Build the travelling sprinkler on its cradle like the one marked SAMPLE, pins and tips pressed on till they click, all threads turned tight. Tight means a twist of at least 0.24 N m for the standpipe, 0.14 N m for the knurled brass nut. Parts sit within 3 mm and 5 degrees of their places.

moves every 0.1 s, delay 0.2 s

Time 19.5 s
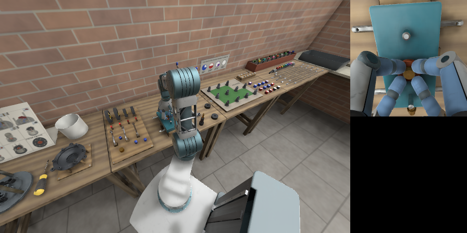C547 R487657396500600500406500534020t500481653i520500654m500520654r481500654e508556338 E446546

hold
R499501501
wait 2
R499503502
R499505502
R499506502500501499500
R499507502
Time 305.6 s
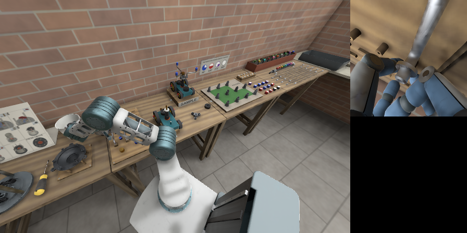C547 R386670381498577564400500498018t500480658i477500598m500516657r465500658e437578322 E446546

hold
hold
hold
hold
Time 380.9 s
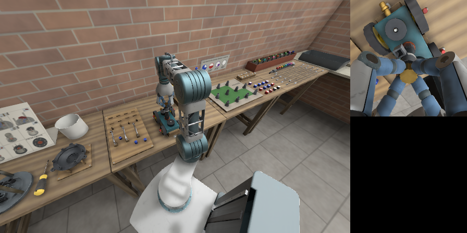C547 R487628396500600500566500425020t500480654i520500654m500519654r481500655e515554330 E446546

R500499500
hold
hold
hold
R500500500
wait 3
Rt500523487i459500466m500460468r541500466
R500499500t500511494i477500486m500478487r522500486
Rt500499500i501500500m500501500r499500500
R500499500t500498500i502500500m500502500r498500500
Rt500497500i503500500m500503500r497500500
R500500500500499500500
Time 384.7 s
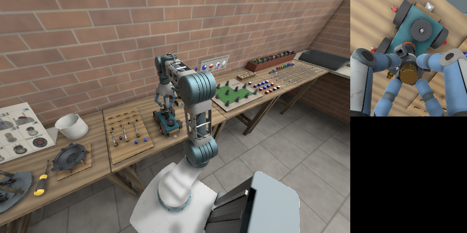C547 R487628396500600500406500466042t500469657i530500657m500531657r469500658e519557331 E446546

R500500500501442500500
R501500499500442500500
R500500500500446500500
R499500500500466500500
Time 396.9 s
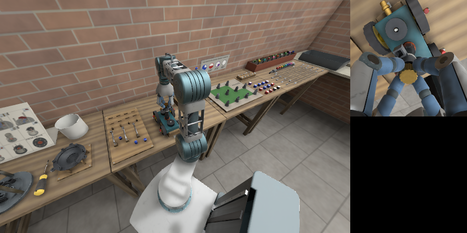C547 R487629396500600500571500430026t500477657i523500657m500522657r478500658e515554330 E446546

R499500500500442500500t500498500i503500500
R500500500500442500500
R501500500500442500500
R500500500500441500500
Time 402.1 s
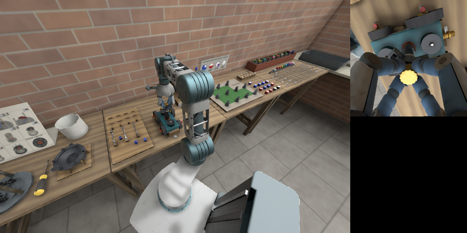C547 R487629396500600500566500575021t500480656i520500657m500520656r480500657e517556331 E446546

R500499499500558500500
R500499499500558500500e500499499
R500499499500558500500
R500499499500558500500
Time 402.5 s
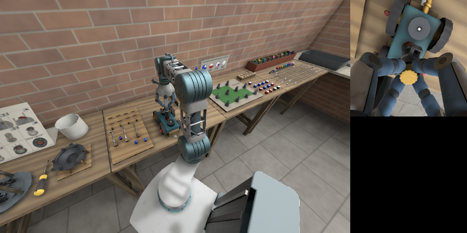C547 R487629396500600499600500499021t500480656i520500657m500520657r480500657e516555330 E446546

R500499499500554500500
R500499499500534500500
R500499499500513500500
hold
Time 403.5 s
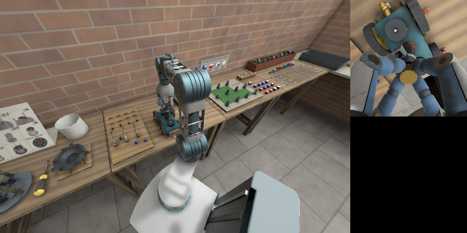C547 R487629396500600500566500425023t500479656i521500657m500521657r479500658e515554330 E446546

R500500500500455500500e505502501
R500499500500445500500r496500500
R500499500500443500500t500498500i502500500m500502500
R500500500501442500500t500498501i502500500
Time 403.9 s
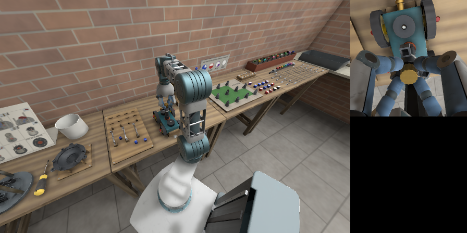C547 R487629396500600499592500460031t500475657i525500657m500525657r475500658e516555330 E446546

R500501500500442500500m500502501r499500500
R500500500500442500500
R500500500500442500500t500499500e505503502
R500500500500443500500
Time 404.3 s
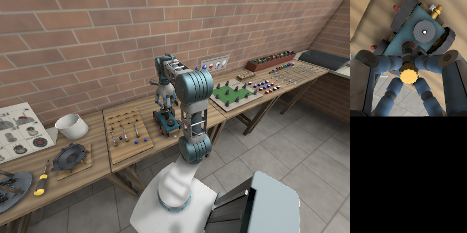C547 R487629396500600500590500543035t500473657i527500657m500527657r473500658e516555331 E446546

R501500499500443500500
R499500500500442500500
R499500500500442500500
R500500500499443500500
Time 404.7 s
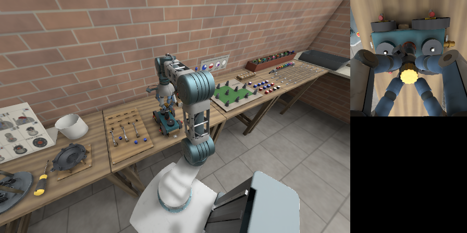C547 R487629396500600500527500596037t500472657i528500657m500528658r473500658e518556331 E446546

R500500500499443500500
R500500500500442500500
R500499500500442500500
R500499500500442500500e503504501
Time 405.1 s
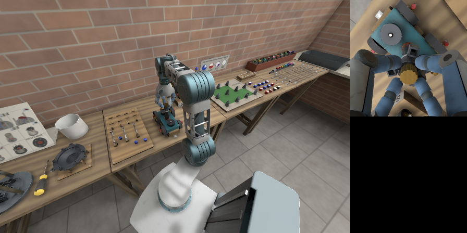C547 R487629396500600499445500584037t500472657i528500657m500528658r473500658e518556331 E446546

R500500500500443500500
R501500500500443500500
R499500500500442500500
R499500500500442500500
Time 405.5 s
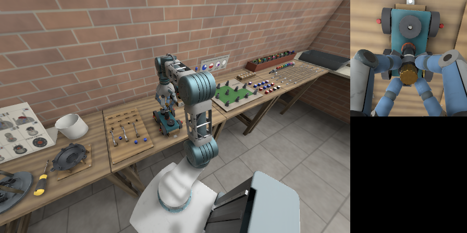C547 R487629396500600500401500514037t500472657i528500657m500528658r473500658e519557332 E446546

R500500500500443500500
R500500500500443500500
R500500500500446500500
R500500500500466500500
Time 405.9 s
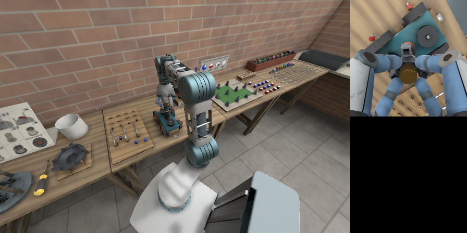C547 R487629396500600499424500435037t500472657i528500657m500528658r473500658e519557332 E446546

R500500500500487500500
hold
hold
Rt500505500i495500500m500494500r506500500
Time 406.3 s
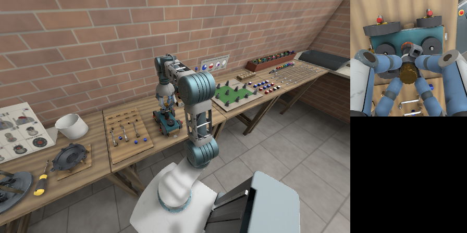C547 R487629396500600499458500409037t500472657i528500657m500528658r473500658e519557332 E446546

R500500500500501500500
R500500500500503500500t500505500m500494500
R500500500500507500500t500505500i495500500m500494500r506500500
R500500500501524500500t500505500i495500500m500494500r506500500e503502499
R500500500501543500500t500499500i495500500m500499499r501500499
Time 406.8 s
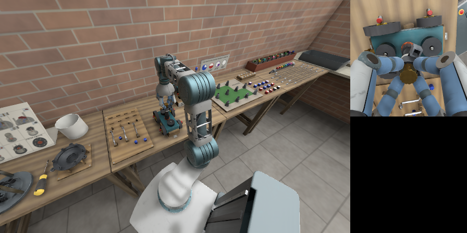C547 R487629396500600499456500410027t500477657i523500657m500523658r477500658e519557332 E446546

R501500499500551501500t500504498i493500497m500492496r507500496
R500501500499553500500t500512493i483500490m500480489r519500489
R500500500500553500500t500519490i474500484m500471483r530500483
R500499500500553500500t500519490i472500483m500470482r531500482
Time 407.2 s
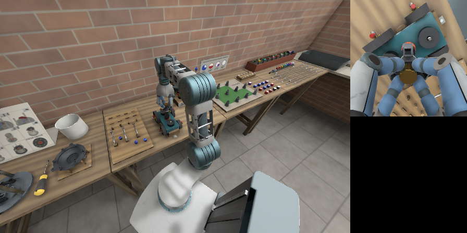C547 R487629396500600500417500445024t500478658i521500658m500521658r478500658e520558332 E446546

R500498500500553500500r529500482
R500498500500554500500
R500498500500554500500
R500498500500553500500e500501500
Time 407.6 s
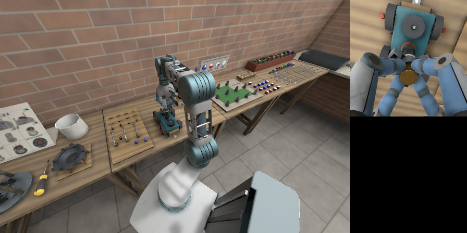C547 R487630396500600500402500519020t500480656i519500657m500519657r481500657e519557331 E446546

R500498499500553500500
R500498499500551500500
R500498500500540500500
R500498499500528500500
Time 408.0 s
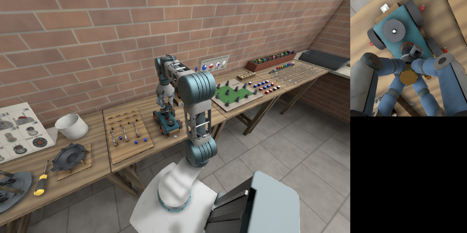C547 R487629396500600500445500583020t500480656i519500657m500519657r480500657e519556331 E446546

R500498499500523500500
R500498499500521500500
R500498499500521500500
R500498499500521500500
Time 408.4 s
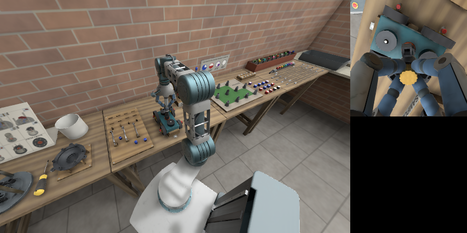C547 R487629396500600500490500600020t500480656i519500657m500519657r480500657e518556331 E446546

R500498499499521500500
R500498499500521500500
R500498499500521500500
R500498499500521500500e503501501
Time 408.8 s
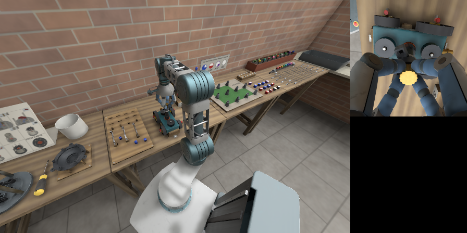C547 R487629396500600500522500598020t500480656i519500657m500519657r480500657e517556331 E446546

R500498499500521500500
R500498499500521501500
R500498499500522500500
R500498499500522500500
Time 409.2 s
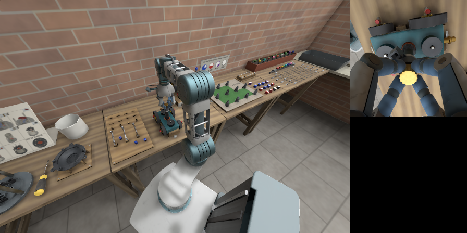C547 R487630396500600500551500586020t500480656i519500657m500519657r481500657e518556331 E446546

R500498499500522500500
R500498499500520500500
R500500499500494500500
hold
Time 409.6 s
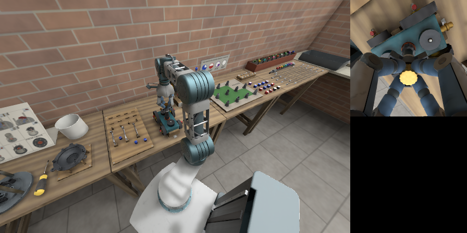C547 R487630396500600500576500565020t500480656i519500657m500519657r481500657e518556331 E446546

hold
hold
hold
R500499500500502500500
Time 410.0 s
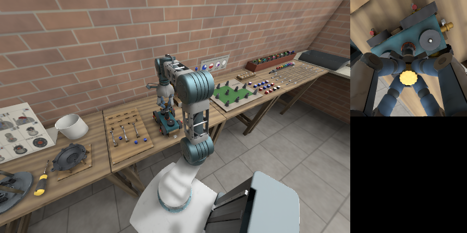C547 R487630396500600500572500569020t500480656i519500657m500519657r481500657e517556331 E446546

R500499500500505500500
hold
hold
hold
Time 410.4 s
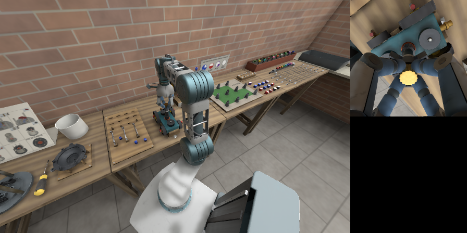C547 R487630396500600500575500566020t500480656i519500657m500519657r481500657e517556331 E446546

hold
R500499499
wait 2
R500499499500504500500t500519490i470500480m499468479r531500480
R500499499500508500500t500519489i469500479m499467478r532500479
Rm499467478
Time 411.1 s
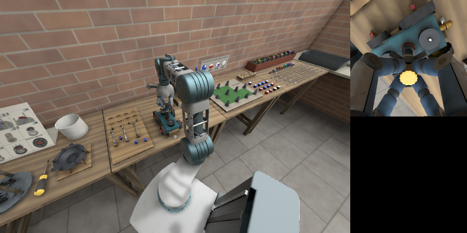C547 R487630396500600500576499565020t500480656i519500657m500519657r481500657e517555331 E446546

Rm499467478
Rm499467478
Rm499467479
Rt500515493i476500486m499475485r525500486
Rt500505498i491500496m500491496r509500496
Rt500499500i501500500m500501500r499500500
Rt500497500i503500500m500503500r497500500
Rt500495500i505500500m500505500r495500500
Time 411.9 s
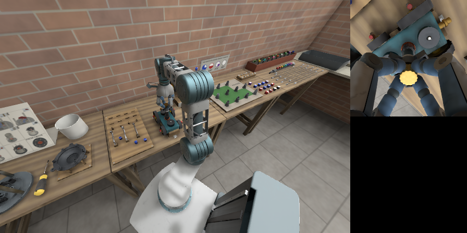C547 R487630396501600500579499561021t500480657i520500657m500520657r480500657e517555330 E446546

R500499500500501500500t500489500i511500499m500512499r488500499
Rt500491501i511500500r490500500
R500500500i507500500m500507500r493500500
R500499500
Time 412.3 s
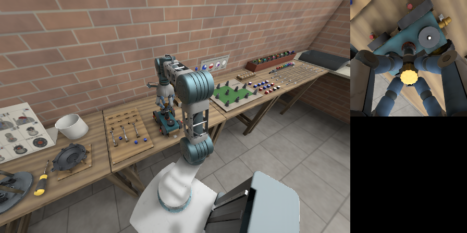C547 R487629396500600500580499560037t500472657i528500657m500528657r472500657e517555331 E446546

R500493500
R498486499
R491479492500497500500
R481476485500495500500
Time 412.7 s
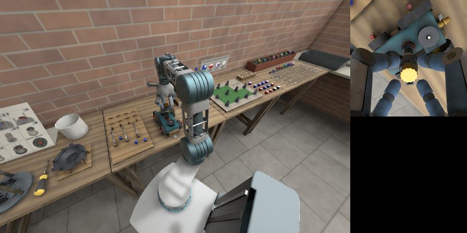C547 R487627396500600500580499560045t500468657i532500657m500533657r468500657e517555330 E446546

R470487476499494500500
R461503470499493500500
R459516467499495500500
R460522467500497501500
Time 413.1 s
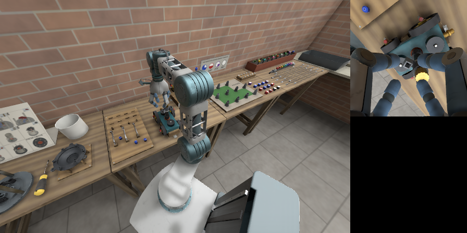C547 R478621388500600500575500566045t500468657i532500657m500533657r468500657e516554327 E446546

R461526468
R461527468
R461528469499499500500
R462529470
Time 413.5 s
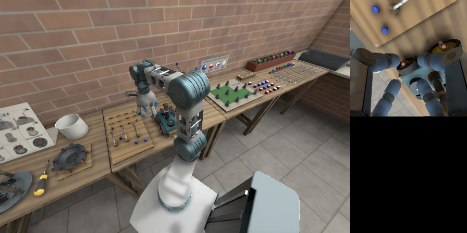C547 R462629376500600500573500569045t500468657i532500657m500533657r468500657e512553324 E446546

R464532471e481504507
R466533472
R471535475500499501500
R475535480
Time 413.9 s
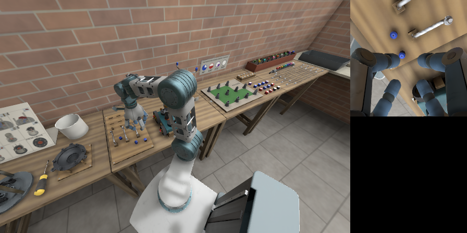C547 R445644361501600500572500569045t500468657i532500657m500533657r468500657e504554326 E446546

R485527488
R494517495
R499509499
hold
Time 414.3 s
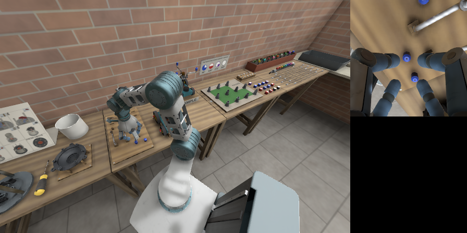C547 R436657354501600500571500570045t500468657i532500657m500533657r468500657e494557328 E446546

hold
hold
R500504500t500504500i496500500m500495500r505500500
R501509499
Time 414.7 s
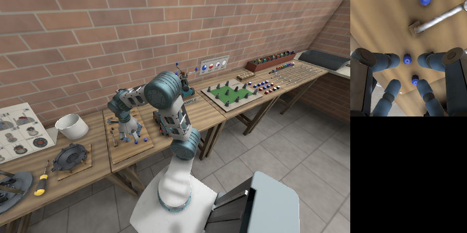C547 R436658353500600500571500570045t500468657i532500657m500533657r468500657e493557329 E446546

R502517498
R503523498t500503499i496500499m500495499r504500499
R502526499t500509497i488500496m500487495r512500495
R501524500t500501500i499500500m500500501r500500501
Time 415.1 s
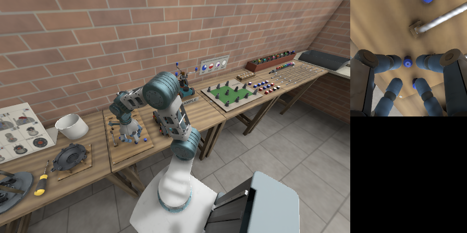C547 R436664353500600500571500570037t500472657i529500657m500528657r472500657e491558329 E446546

R500518500t500498501i502500501m500503501r497500501
R500512500
Rr497500501
R500502500i501500501
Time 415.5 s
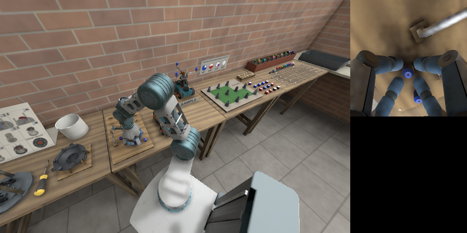C547 R436673353500600500571500570032t500474657i526500656m500525657r474500657e487560331 E446546

hold
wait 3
Rt500512500i488500500m500488500r512500500
Rt500508497i487500495m500487495r513500495
Rt500503500i496500500m500496500r504500500
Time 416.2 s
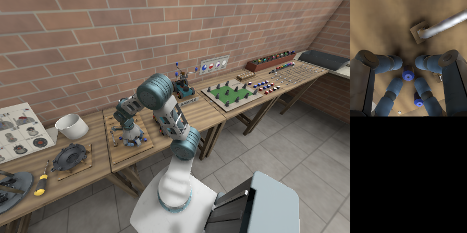C547 R436674353500600500571500570035t500473657i527500658m500527657r473500658e486560332 E446546

Rt500504500i496500500m500496500r504500500
Rt500502502i504500502m500504502r496500502
Rt500504501
Rt500508495i486500493m500486493r514500493
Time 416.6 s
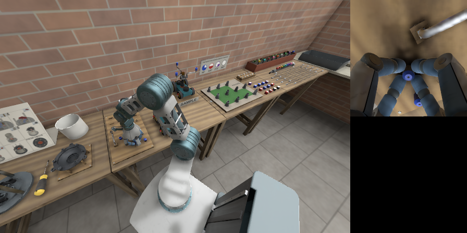C547 R436674353500600500571500570018t500481657i519500657m500518657r481500657e486560332 E446546

Rt500521487i465500479m500466479r534500479
Rt500529479i456500465m500455465r544500465
Rt500527481i460500468m500458467r540500468
Ri460500468
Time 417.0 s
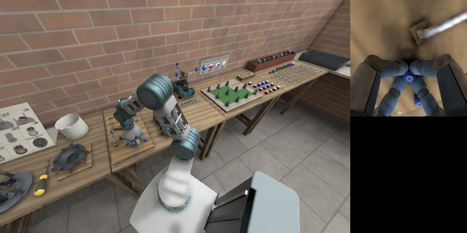C547 R436674353500600500571500570012t500486656i516500656m500517656r484500656e486560332 E446546

Rr540500468
Ri459500467m500458466r540500467
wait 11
R500494500
R499485500500499500500
R495474504500494500500
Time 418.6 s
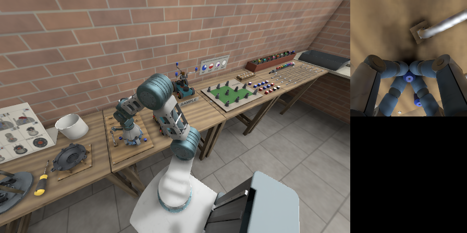C547 R437674353500600500571500570011t500486655i515500656m500517656r485500655e486560332 E446546

R490467509500488500500
R482467515499481499500t500525483i459499466m500458465r541499467
R477471519499476499500
R475475521499473499500
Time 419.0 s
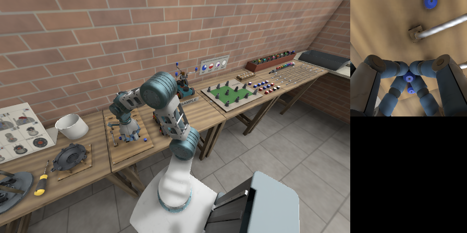C547 R433662355500600500562501578011t500486655i515500656m500517656r485500655e489558331 E446546

R474477522499472500500
R473481522498471500500
R472485523498472500500
R473494522499474500500e475517516
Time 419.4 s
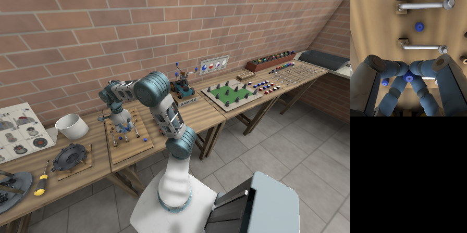C547 R423651364501600498527502596011t500486655i515500656m500517656r485500655e483560334 E446546

R476503520499477500500e476517515
R484509514500484500500
R491510508500492501500
R497507503500497501500i459499465r541499466
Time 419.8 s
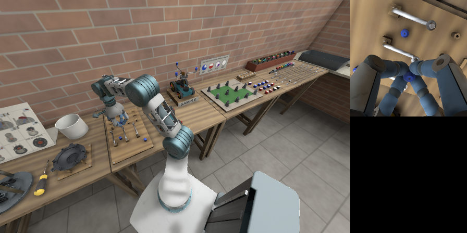C547 R412649373502600496491505599011t500486655i515500656m500517656r485500655e472565341 E446546

hold
Ri459499465r541499466
Ri459499465m500457465r541499466
Ri459499465r541499466
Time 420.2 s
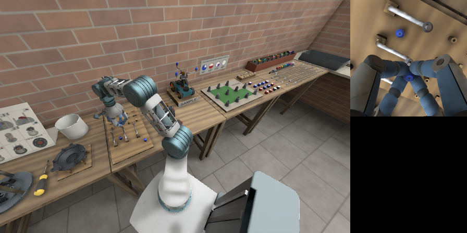C547 R411652374502600496486505599011t500486655i515500656m500516656r485500655e470567342 E446546

Rt500525484i458499465r541499466
R500502500i459499465r541499466
R501505500i459499465r541499466
R501506500i459499465m500458465r541499466
R501506500t500524484i459498465r541498466
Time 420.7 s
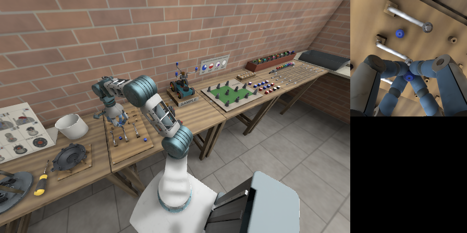C547 R411652374502600496486504599011t500486655i515500656m500516656r485500655e470567343 E446546

R501506500i459498465r541498466
R500506500i459498466r541498467
R500506500i459498465r541498466
R500505500i458498465r541498466
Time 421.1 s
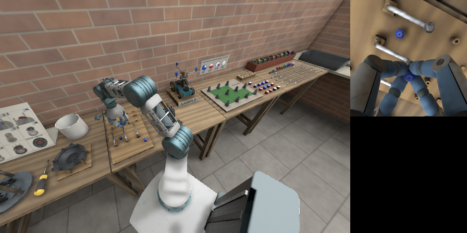C547 R411655374502600496486504599011t500486655i515500656m500516656r485500655e469568343 E446546

R500505500i458498465r541498466
R500505500i458498465r541498466
Ri458498465r541498466
R501503500i458498465r541498466
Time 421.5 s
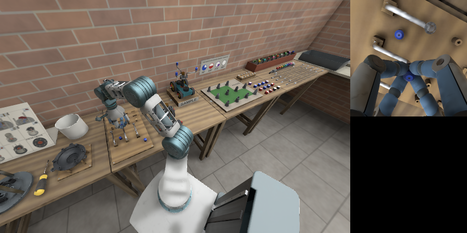C547 R411657375502600496486504599011t500486655i515500656m500516656r485500655e469568343 E446546

Ri458498465r541498466
R501503500499500500500i458498465r541498466
Rt500524485i458498465r541498466
Ri458498465r541498466
Ri458498465r541498466
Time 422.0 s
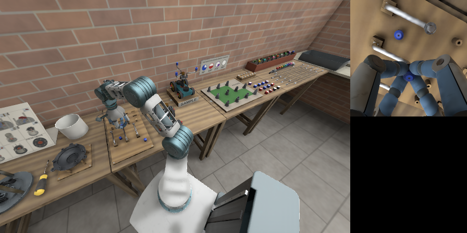C547 R411658375501600496486505599011t500486655i515500656m500516656r485500655e469568343 E446546

R500504499i458498465r541498466
R500506499i458498465r541498466
R501509499t500523485i459498465r541498466
R501511499i459498465r541498466
R501513499t500527481i459500467m500458466r541500467
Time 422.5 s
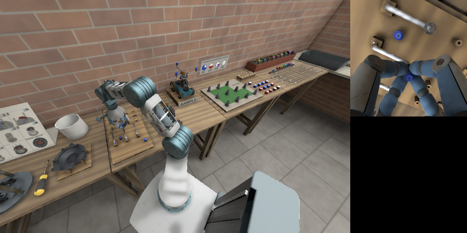C547 R411658375501600495486505599011t500486655i515500656m500516656r485500655e469569344 E446546

R501516499
R501516499t500527480i458500465m500457464r542500465
R501514500
Rt500528480i457500463m500456463r543500463
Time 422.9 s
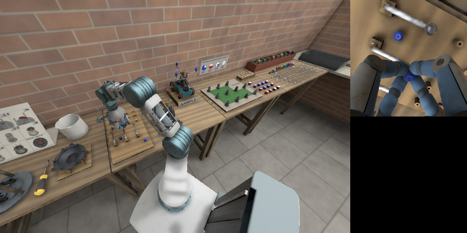C546 R410660375501600496486504599011t500486655i515500656m500516656r485500655e468569344 E446546

Rt500529479i456500461m500455460r544500461
Rt500530478i455500460m500454459r545500460
R501509499
R501503500
R501493500
R502480501500501500500
